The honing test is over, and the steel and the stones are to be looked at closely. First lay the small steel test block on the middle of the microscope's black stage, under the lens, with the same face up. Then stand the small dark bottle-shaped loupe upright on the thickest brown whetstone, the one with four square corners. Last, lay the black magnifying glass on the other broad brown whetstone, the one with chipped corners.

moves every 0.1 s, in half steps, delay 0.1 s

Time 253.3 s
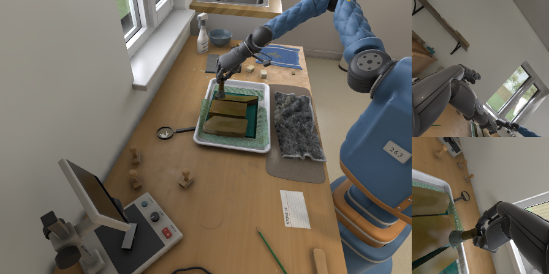C546 R521632462473592528413489453007t516530623i525563625m506545563r486543556e622561488 L624577281469491595590528532096t517513622i529394623m506393625r482393621e736600240

R533520474500496498500
R522526483498496500500
R513526490
R508522497
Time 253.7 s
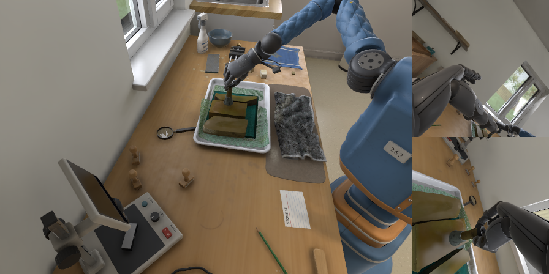C546 R527636457473592527414489450007t516530623i525563625m506545563r486543556e624564489 L624577281469491595590528532096t517513622i529394623m506393625r482393621e736600240

R504518498
R502512500
hold
R502504500
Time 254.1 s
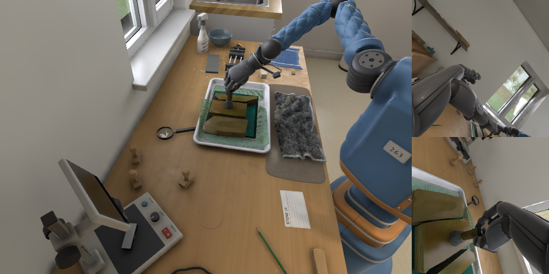C546 R528640457472592527414489450007t516530623i525563625m506545563r486543556e624567491 L624576281469491595590528532096t517513622i529394623m506393625r482393621e736600240

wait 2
Rt504512497i499490497
Rt503500501i500503502m500500502
Rt501481503i502519503m500499505r500499503
Rt499464500i504535500m500498508r500499505
